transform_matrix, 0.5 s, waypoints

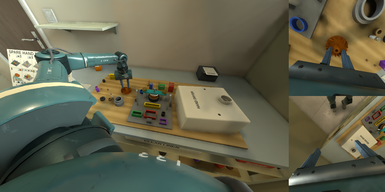R 391 -142 434, 0 0 -100, 0 100 0, 110. L 419 535 56, 1 1 -100, -77 64 0, 30. Base. Head 42 43. Camera 91 55 484, 54 49 -68, 67 -74 0
right matrix: -1.000 0.001 0.000 0.391 0.001 1.000 0.001 -0.142 0.000 0.001 -1.000 0.434; gripper: 0.110
left matrix: -0.635 -0.772 0.009 0.419 -0.772 0.635 0.006 0.535 -0.010 -0.003 -1.000 0.056; gripper: 0.030
base: 0.000 0.000 0.000
head: 0.731 0.750

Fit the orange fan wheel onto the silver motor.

right matrix: -1.000 0.001 0.000 0.392 0.001 1.000 0.001 -0.142 0.000 0.001 -1.000 0.434
left matrix: -0.642 -0.767 0.008 0.419 -0.767 0.642 0.006 0.535 -0.010 -0.002 -1.000 0.028; gripper: 0.012
head: 0.730 0.749
